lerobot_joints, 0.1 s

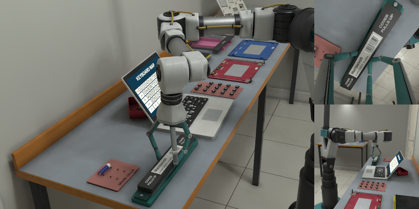R joints 96 37 -94 114 86 -88 -50, 567 -100 35, 3 -3 -100, -60 80 -4, 34, tips 0 -36 198, 5 16 193, -5 16 193. Torso joints 267. Base. Camera 1004 758 697, -38 -81 -44, -89 45 -5
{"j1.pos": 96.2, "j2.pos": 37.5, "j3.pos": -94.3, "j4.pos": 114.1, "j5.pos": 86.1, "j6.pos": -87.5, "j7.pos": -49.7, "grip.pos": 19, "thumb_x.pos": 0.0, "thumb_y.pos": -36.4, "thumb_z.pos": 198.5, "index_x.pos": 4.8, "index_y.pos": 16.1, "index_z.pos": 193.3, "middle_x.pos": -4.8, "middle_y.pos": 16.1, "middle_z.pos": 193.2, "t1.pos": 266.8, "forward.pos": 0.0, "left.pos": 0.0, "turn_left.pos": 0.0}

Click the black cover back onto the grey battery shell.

{"j1.pos": 95.1, "j2.pos": 37.4, "j3.pos": -95.0, "j4.pos": 113.8, "j5.pos": 84.7, "j6.pos": -86.6, "j7.pos": -49.9, "grip.pos": 11, "thumb_x.pos": 0.0, "thumb_y.pos": -5.3, "thumb_z.pos": 189.8, "index_x.pos": -6.1, "index_y.pos": -3.9, "index_z.pos": 186.3, "middle_x.pos": 6.1, "middle_y.pos": -3.9, "middle_z.pos": 186.3, "t1.pos": 266.7, "forward.pos": 0.0, "left.pos": 0.0, "turn_left.pos": 0.0}
